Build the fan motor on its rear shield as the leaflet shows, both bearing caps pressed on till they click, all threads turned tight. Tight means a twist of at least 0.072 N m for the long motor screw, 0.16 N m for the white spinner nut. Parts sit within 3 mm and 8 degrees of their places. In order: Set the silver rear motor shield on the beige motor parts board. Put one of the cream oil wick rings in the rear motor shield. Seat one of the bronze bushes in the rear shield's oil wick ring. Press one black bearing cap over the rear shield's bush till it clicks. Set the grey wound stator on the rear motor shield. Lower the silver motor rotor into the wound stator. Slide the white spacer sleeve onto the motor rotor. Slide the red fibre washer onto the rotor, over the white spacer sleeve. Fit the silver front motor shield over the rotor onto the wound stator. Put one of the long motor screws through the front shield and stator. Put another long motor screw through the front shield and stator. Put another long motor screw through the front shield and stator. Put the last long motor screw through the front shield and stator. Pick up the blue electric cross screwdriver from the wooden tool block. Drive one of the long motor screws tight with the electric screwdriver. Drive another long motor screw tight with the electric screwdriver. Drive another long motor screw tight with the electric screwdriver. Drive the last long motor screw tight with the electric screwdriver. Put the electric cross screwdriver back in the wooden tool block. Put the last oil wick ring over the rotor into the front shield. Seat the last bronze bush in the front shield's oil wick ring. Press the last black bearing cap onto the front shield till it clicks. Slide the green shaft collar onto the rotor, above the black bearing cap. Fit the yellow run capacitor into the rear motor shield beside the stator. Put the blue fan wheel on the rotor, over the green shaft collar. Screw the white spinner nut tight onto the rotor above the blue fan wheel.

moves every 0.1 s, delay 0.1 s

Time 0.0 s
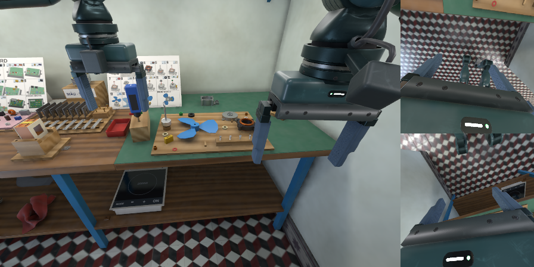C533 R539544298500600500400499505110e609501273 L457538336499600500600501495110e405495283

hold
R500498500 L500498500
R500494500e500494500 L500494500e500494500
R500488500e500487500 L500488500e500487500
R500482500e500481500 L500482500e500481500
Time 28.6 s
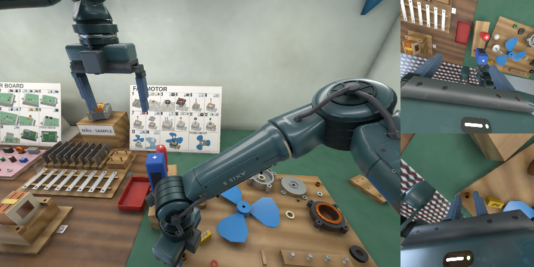C533 R491616293500600500545500589028e557526305 L457539336499600500600501495110e405495283

R501506500
R500503500
hold
hold
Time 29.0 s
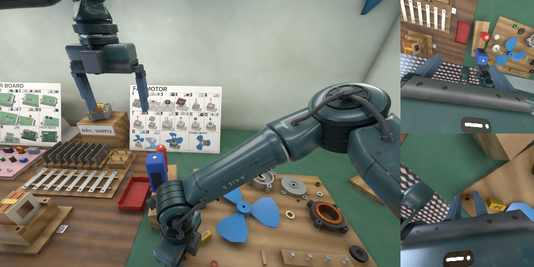C533 R491619293500600500545500589028e556527305 L457539336499600500600501495110e405495283

R500500500500500500479
hold
hold
hold
hold
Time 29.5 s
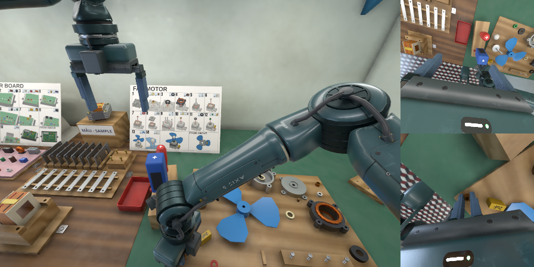C533 R491619293500600500545500589013e556527305 L457539336499600500600501495110e405495283

hold
R500500500500500500495
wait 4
R500491500
R502482501
R514480505e515482496
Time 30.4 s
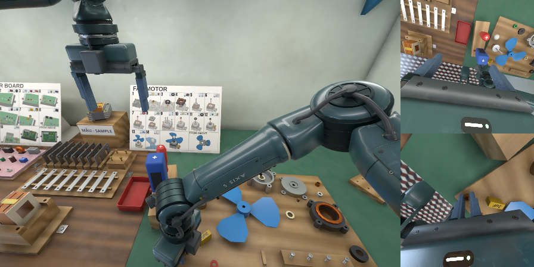C533 R491616293500600500545500589012e556526305 L457539336499600500600501495110e405495283

R527482510e528482495
R538485514e541489494
R545488517e548493492
R546491518e547493489
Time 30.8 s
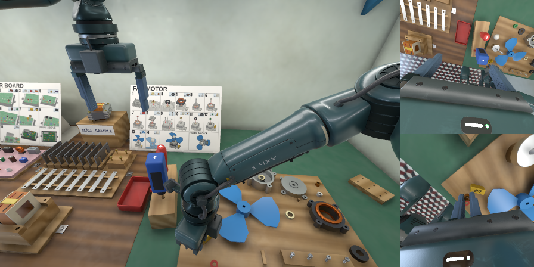C533 R504609298500600500545500589012e568520303 L457538336499600500600501495110e405495283

R546491518
R545491521
R543492523499501500500
R539493526
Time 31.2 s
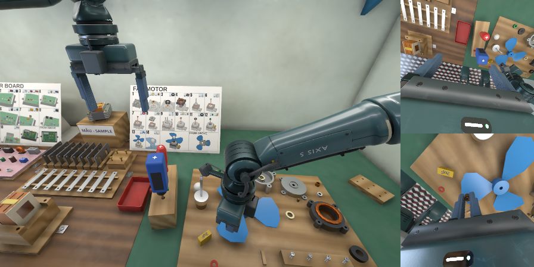C533 R526605308500600500546500589012e593518295 L457539336499600500600501495110e405495283

R535494529
R533496533
R530497536
R528497539e506503497
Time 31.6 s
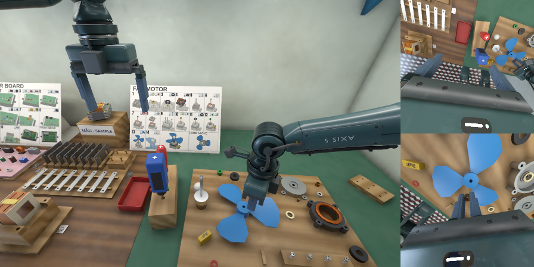C533 R540603322500600500546500589012e602520290 L457539336499600500600501495110e405495283

R525498541e501503500
R522499544500499500500
R521499544
R521500545
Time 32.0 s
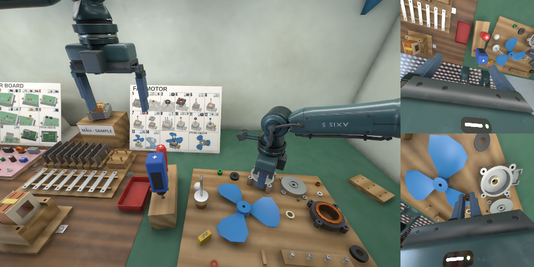C533 R550602341500600499545501589012e601523291 L457538336499600500600501495110e405495283

R520503541501500500500
R513509527
R506515512
R501514504
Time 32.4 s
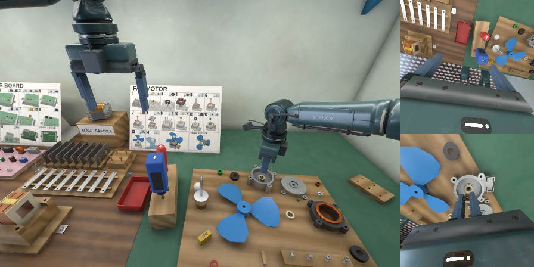C533 R556606353500600500545500589012e598528295 L457538336499600500600501495110e405495283

R500509501
hold
hold
R500500500
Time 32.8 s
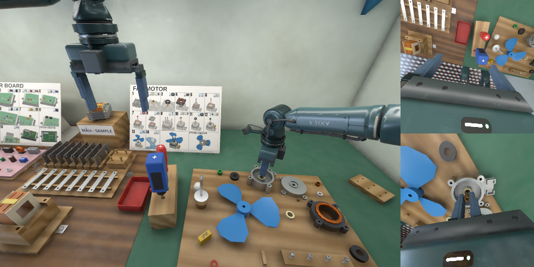C533 R556609353500600500545500589012e598529295 L457538336499600500600501495110e405495283

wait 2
R499501501
R499503501
R499506501
R500508501
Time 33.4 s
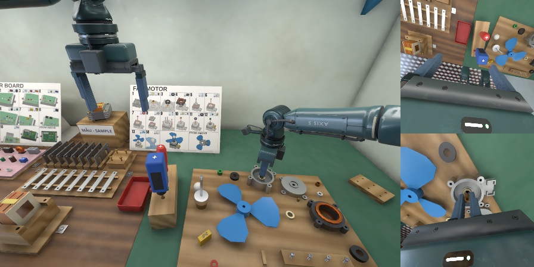C533 R556610354500600500545500589012e597530296 L457538336499600500600501495110e405495283

R500507501
R499505501
R500504500
R501504499
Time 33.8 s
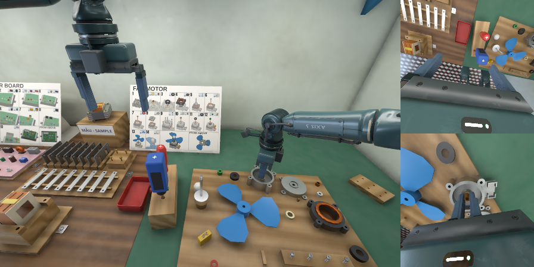C533 R556612354500600500545500589012e597531296 L457538336499600500600501495110e405495283

R501503499
R500503500
R500504500
R500506500
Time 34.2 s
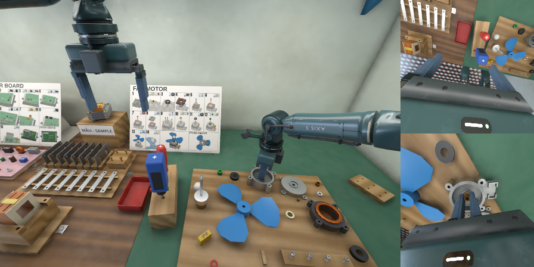C533 R556613354500600500545500589012e597532296 L457538336499600500600501495110e405495283

R500508500
R500510500
hold
R500510500
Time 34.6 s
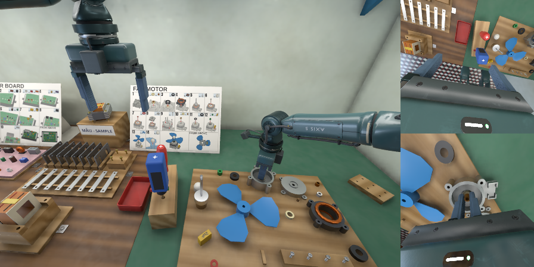C533 R556614355500600501546499589012e597532297 L457538336499600500600501495110e405495283

hold
hold
hold
R500505499
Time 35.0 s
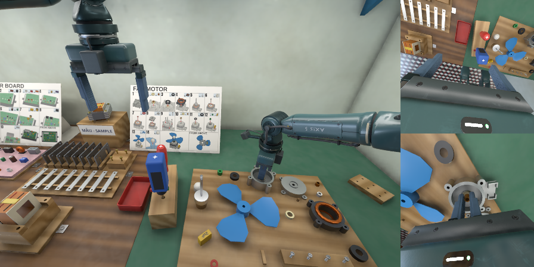C533 R556614355500600501546499589012e597532297 L457538336499600500600501495110e405495283

R500501499499500500510
R500500499499500500509
hold
hold
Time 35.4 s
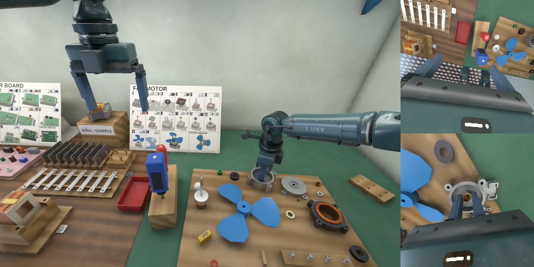C533 R556614354500600500545500589021e597532296 L457538336499600500600501495110e405495283

R500499500
R500493500e500494499
R500487499e501490498
R501490499
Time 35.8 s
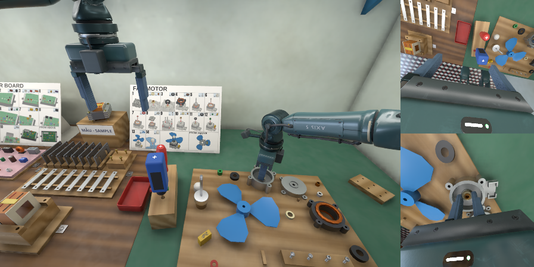C533 R556611354500600500545500589021e597530296 L457538336499600500600501495110e405495283

R501497500
hold
hold
R500500500500500500486
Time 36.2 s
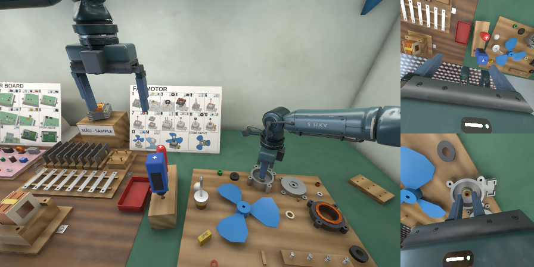C533 R556610354500600500545500589021e597530296 L457539336499600500600501495110e405495283

hold
R500500500
hold
R500501500
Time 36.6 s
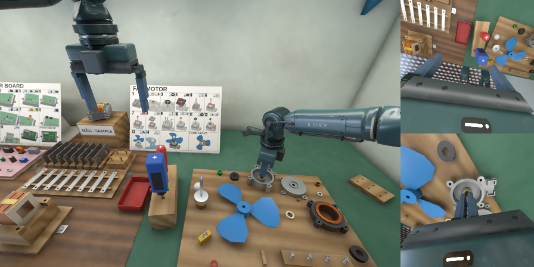C533 R556610354500600500545500589004e597530296 L457539336499600500600501495110e405495283

R500504500
R500508500
R500510500
R500510500
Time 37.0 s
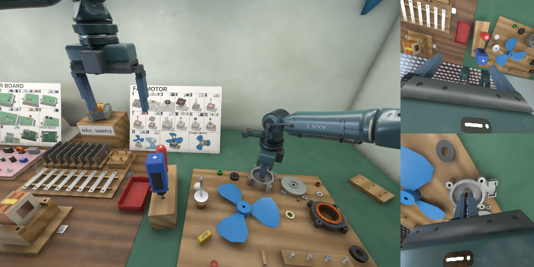C533 R556613354500600500545500589004e597531296 L457539336499600500600501495110e405495283

R500510500
R500514500
R500518500500500500500
R500522500
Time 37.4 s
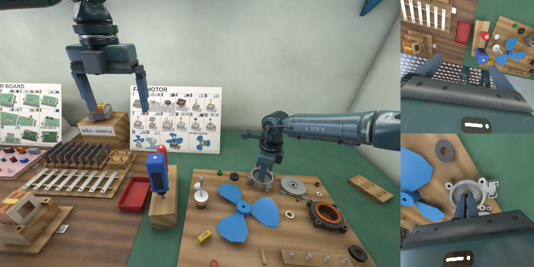C533 R557613354500600500546499589004e597532297 L457539336499600500600501495110e405495284

hold
R501523500
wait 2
R500513500
R500503500
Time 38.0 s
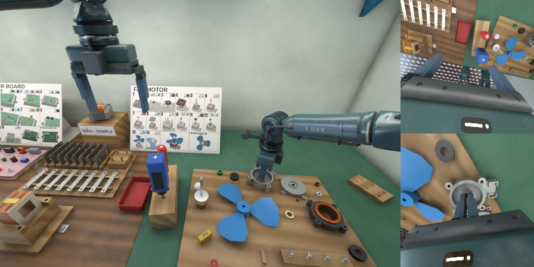C532 R557613355500600501546499589004e597532297 L457539336500600500600500495110e405496284

R499490500499501500500
R495477501500504501540
R484478505501514501540
R474491508501525500540
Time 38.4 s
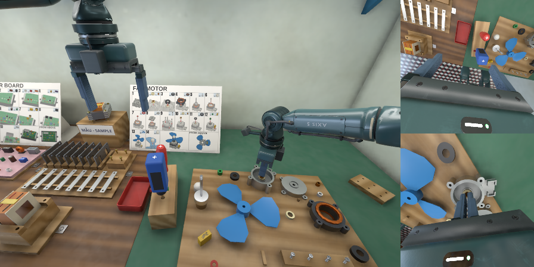C533 R555607354500600500550500587011e595529296 L457538336499600500600501495110e405495283

R468500510500532500500e471497513
R466502510500534500500
R467502510501533500500
R469505510501531500500
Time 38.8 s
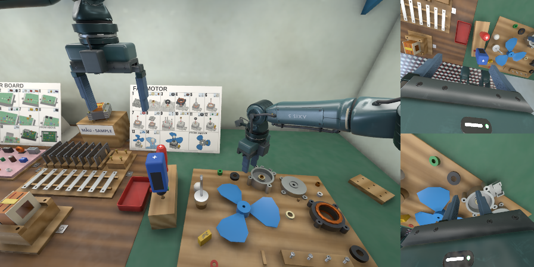C533 R541607358500600500584500555047e583528302 L457538336499600500600501495110e405495283

R479512507501521500500
R490517503500510500500
R498515501
R500509501
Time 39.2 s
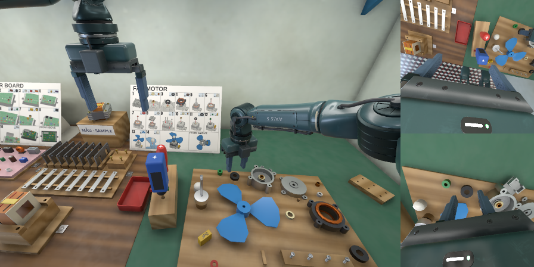C533 R534612361500600500595500531047e576532304 L457538336499600500600501495110e405495283

R500504500
hold
hold
hold
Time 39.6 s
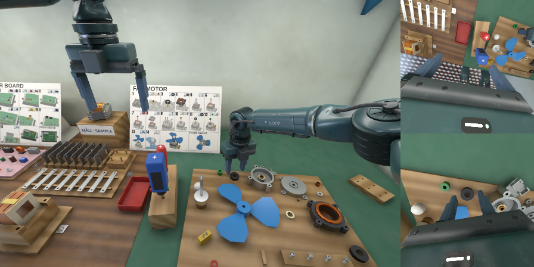C533 R534614361500600500595500531047e576533304 L457538336499600500600501495110e405495283

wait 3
R500502499
R500505498
R500509497
R500511498
R500511499
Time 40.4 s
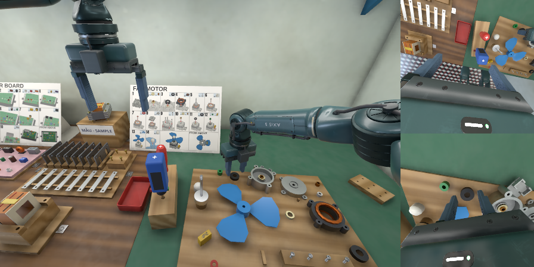C533 R534616360500600500595500531047e576534304 L457538336499600500600501495110e405495283

R500509500
R500506500
hold
R500501500
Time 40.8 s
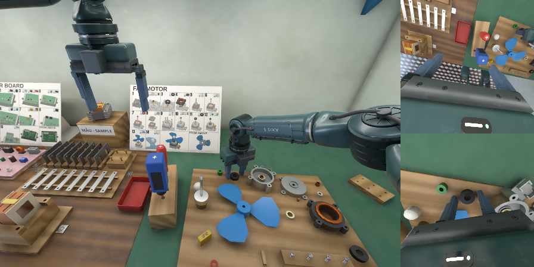C533 R534619360500600500595500531047e576536304 L457538336499600500600501495110e405495283

R500500500500501500479
hold
R500500500500500500500
hold
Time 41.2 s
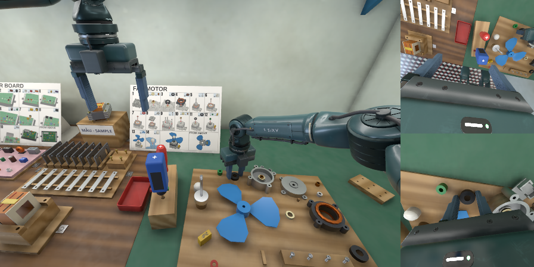C533 R534619360500600500595500530035e576536304 L457538336499600500600501495110e405495283

hold
hold
R500492500500500500490
R500483499
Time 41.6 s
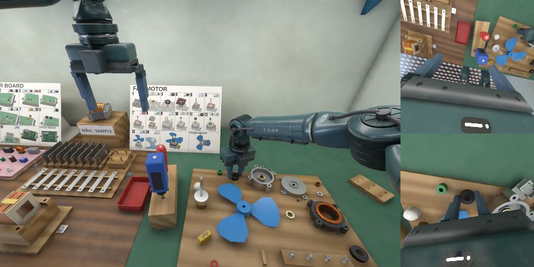C533 R534619359500600500595500531034e576536304 L457538336499600500600501495110e405495283

R501475499
R504472498
R512475495
R521482490
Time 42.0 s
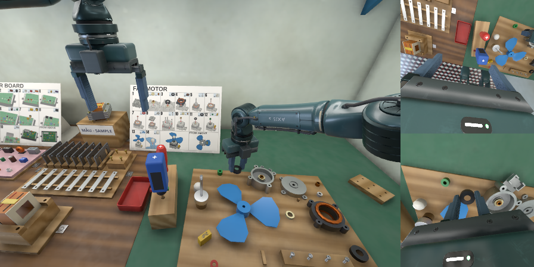C533 R535609359500600500595500531033e578530303 L457538336499600500600501495110e405495283

R532488486
R539492484e534487484
R541497483
R537501483
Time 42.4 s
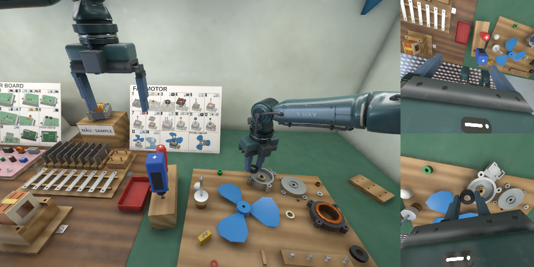C533 R551604352500600501595500531033e595523295 L457538336499600500600501495110e405495283

R524508489
R511514496
R503514500
R501509500
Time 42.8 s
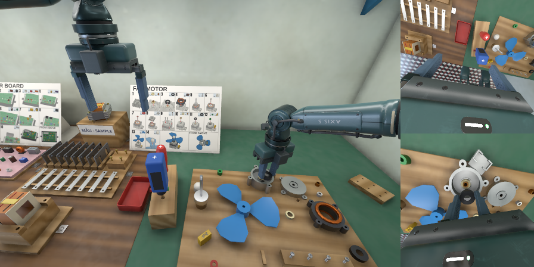C533 R558608349500600500595500531033e600525293 L457539336499600500600501495110e405495283

hold
R500501500
hold
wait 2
R499500503
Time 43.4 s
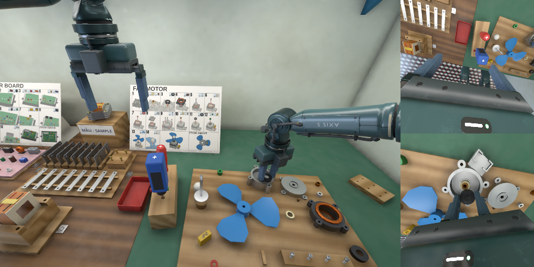C533 R558609349500600500595500531033e600525293 L457538336499600500600501495110e405495283

R498500506
R497501508
R496502509
R497505508
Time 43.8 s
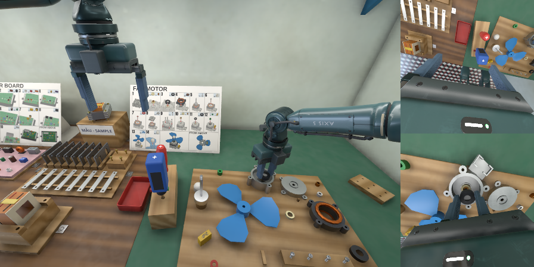C533 R557610352500600500595500531033e597527295 L457538336499600500600501495110e405495283

R498508506500500499500
R499508504497500496500
R499507502493500492500
R498506500493500492500
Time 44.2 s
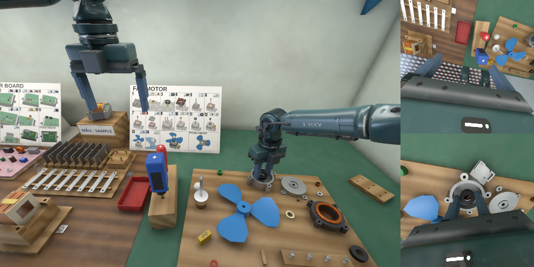C533 R556613354506600495595496531033e591529299 L457538336499600500600501495110e405495283

R499506500496500495500
hold
R501502500
R501502499
R501502499501500502500
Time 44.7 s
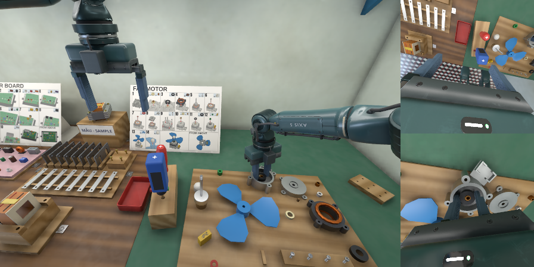C533 R556614354510599492595493531033e588531300 L457538336499600500600501495110e405495283

R502502499505500506500
R502502499508500509500
R501502499506500507500
R501502500502500503510
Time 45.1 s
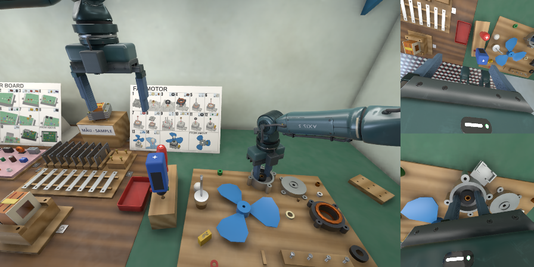C533 R556614354503600498595498531033e594530298 L457538336499600500600501495110e405495283

R500502500500500501507
hold
hold
R500499500
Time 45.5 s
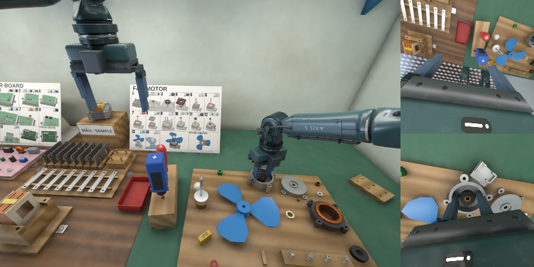C533 R556614354500600500595500531040e595530297 L457538336499600500600501495110e405495283

R500494500
R500490499
R500492499
hold
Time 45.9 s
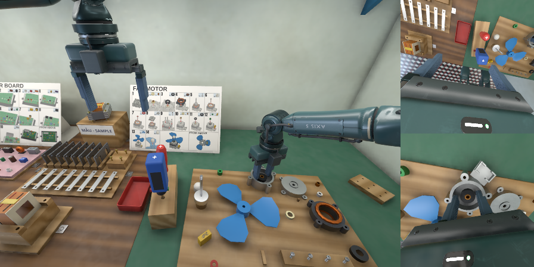C533 R556612354500600500595500531040e596528296 L457538336499600500600501495110e405495283

hold
R500500500500500500481
hold
hold
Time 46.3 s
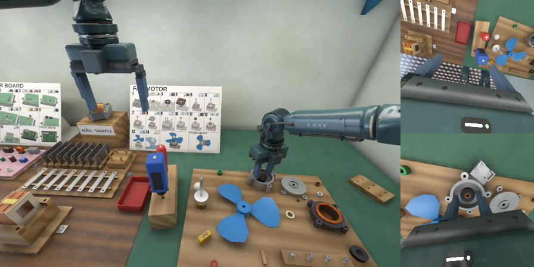C533 R556611354500600500595500531030e596528296 L457538336499600500600501495110e405495283

hold
R500501500
R501505500
R501509500
